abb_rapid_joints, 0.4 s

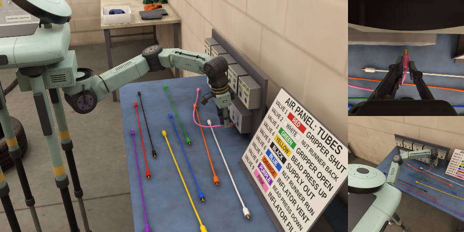R joints -22 106 84 85 -95 -92 -64, 793 -204 75, 19 0 -98, 1 -100 0, 14. Torso joints 593. Base. Camera 385 -1384 800, 14 86 -49, 98 -19 -4
MoveAbsJ [-22.5,106.0,84.4,84.6,-95.5,-92.0,-63.6], vmax, fine, tool0;
g_MoveTo 13.8;
Set_torso [592.9];
Set_base [0.0,0.0,0.0];

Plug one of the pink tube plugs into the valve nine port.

MoveAbsJ [-20.7,105.4,84.9,80.3,-94.6,-92.2,-61.0], vmax, fine, tool0;
g_MoveTo 0.5;
Set_base [0.0,-0.1,0.0];
